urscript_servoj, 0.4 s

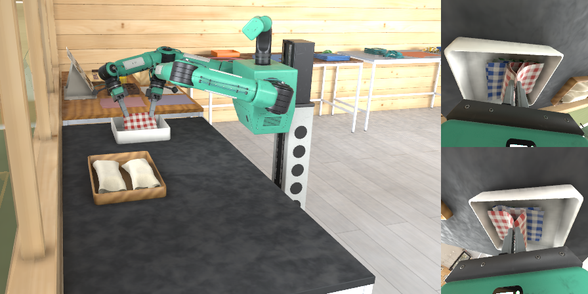R joints 103 22 -106 65 -48 88 32, 672 -100 101, -32 31 -90, 5 -94 -34, 3. L joints 105 -6 -100 83 89 -100 87, 557 -107 92, 27 33 -90, -6 94 33, 5. Torso joints 493. Base. Camera 796 1930 649, -26 -91 -33, -96 27 2
servoj([1.8062, 0.3925, -1.8585, 1.1342, -0.8395, 1.5416, 0.5629]) # right
rq_move(247) # right
servoj([1.8378, -0.1010, -1.7381, 1.4515, 1.5559, -1.7414, 1.5154]) # left
rq_move(244) # left
set_torso([0.493])
set_base([0.000, 0.000, 0.0000])

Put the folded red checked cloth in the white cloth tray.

servoj([1.7598, 0.4536, -1.8644, 1.1581, -0.8632, 1.5074, 0.5063]) # right
rq_move(250) # right
servoj([1.7838, -0.1964, -1.7730, 1.3465, 1.5245, -1.7329, 1.5023]) # left
rq_move(249) # left
set_base([0.000, 0.000, -0.0001])
